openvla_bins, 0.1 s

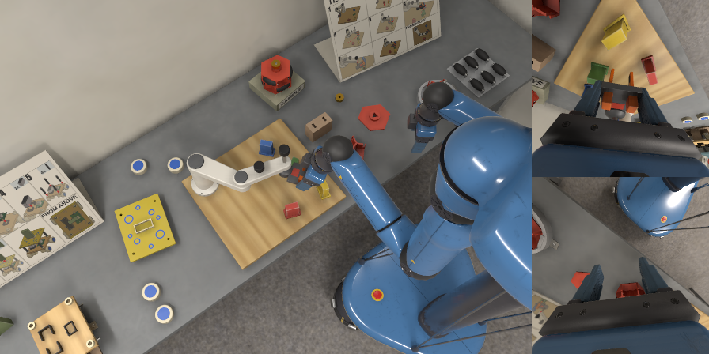R 452 -115 1412, 5 41 91, -12 91 -40, 64. L 115 -3 1365, -28 28 92, -35 86 -37, 62. Base. Camera 1400, -5 -41 -91

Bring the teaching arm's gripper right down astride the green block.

128 128 128 128 128 128 174 129 125 129 127 122 114 140 128 128 128
